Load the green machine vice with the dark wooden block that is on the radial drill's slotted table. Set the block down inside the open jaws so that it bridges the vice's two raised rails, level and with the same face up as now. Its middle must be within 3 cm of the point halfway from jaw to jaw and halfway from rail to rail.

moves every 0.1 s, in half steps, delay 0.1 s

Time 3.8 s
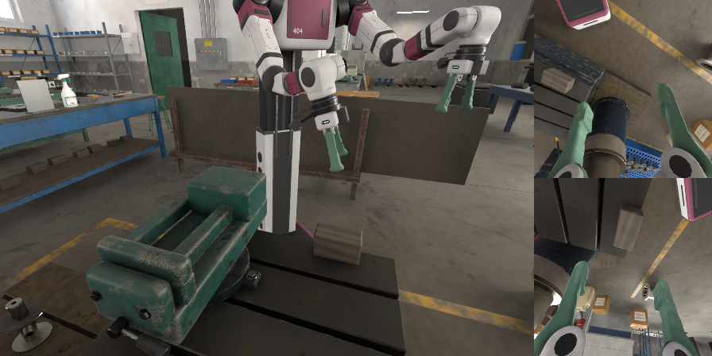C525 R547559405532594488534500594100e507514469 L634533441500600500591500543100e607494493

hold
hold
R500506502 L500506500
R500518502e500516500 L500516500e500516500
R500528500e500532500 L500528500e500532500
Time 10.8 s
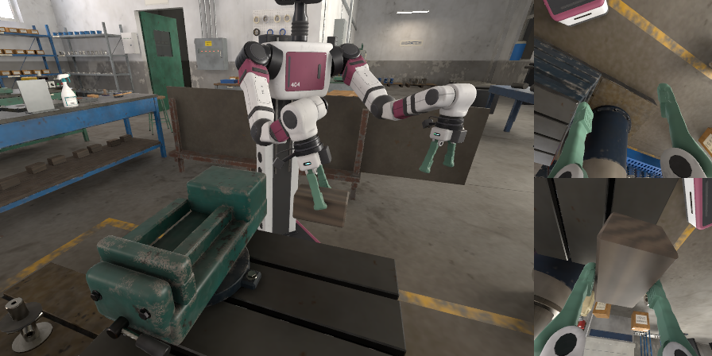C525 R535579396533594488534500594074e498553457 L634578441500600500591500543100e607539493

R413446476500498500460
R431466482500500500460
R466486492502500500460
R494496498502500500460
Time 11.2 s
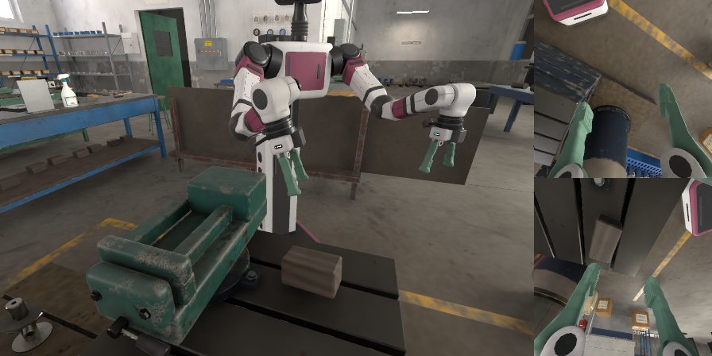C525 R519569392533594488533500594066e482547450 L633578441500600500591500543100e607539493

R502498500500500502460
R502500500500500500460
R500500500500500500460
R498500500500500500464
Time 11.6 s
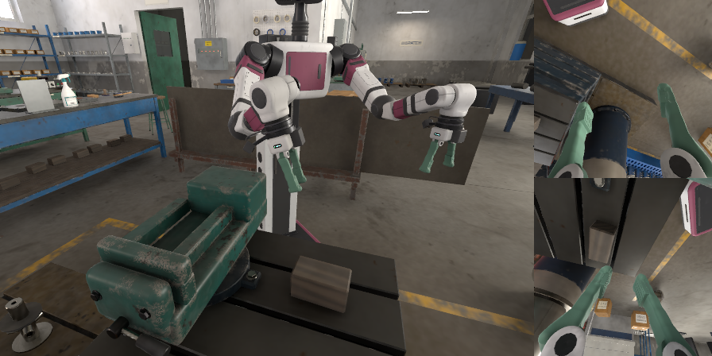C525 R519569392533594489533499594031e481546449 L634578441500600500590500543100e607539493

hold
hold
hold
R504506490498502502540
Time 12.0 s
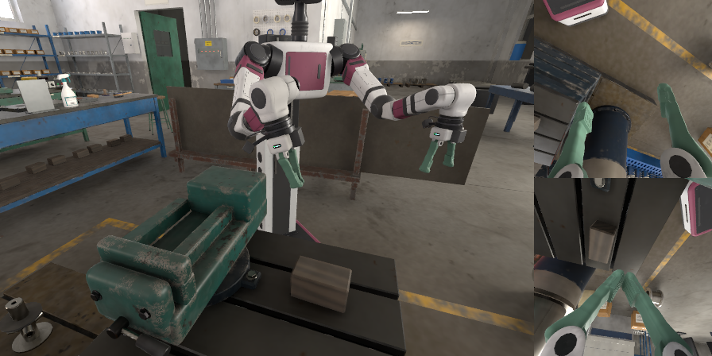C525 R519569392533594489533500594000e481546449 L634578441500600500590500543100e607539493

R511514477498502502540
R518522463496504502540
R524530453494506502540
R527536449492506502540
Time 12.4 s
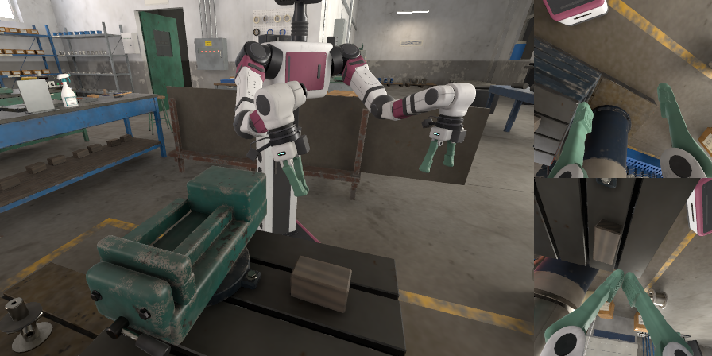C525 R522573385531594486535502594003e486545448 L634578441500600500591500543100e607539493

R525538449490506503540
R522540451490506503540
R522540455492506504540
R520538461492504502540
